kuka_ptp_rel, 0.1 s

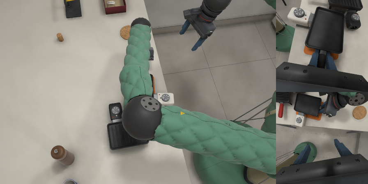R joints 75 37 -60 128 -96 98 28, 606 -36 204, 17 26 -95, 85 -53 1, 79. L joints 104 21 -120 93 107 -103 6, 737 117 32, -33 53 -78, 86 51 -2, 22. Torso joints 603. Camera 528 599 1017, 16 -37 -92, -87 -49 4

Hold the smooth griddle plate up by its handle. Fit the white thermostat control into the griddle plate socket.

L: GRIP(50.4)
